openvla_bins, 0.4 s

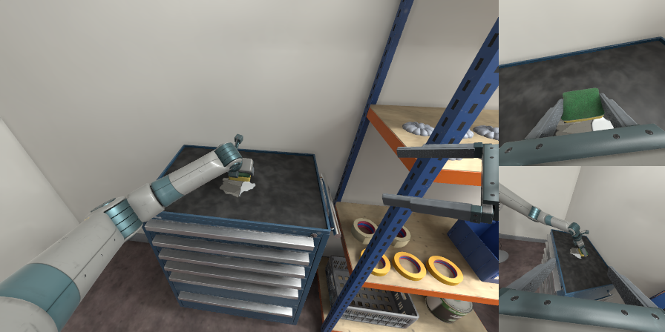R 309 17 436, -69 -4 72, 54 -69 48, 128. L -37 24 895, 11 20 97, 99 10 -14, 86. Camera 572, 0 -81 -59

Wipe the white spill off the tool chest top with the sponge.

129 128 128 128 128 128 255 133 158 87 128 128 128 169
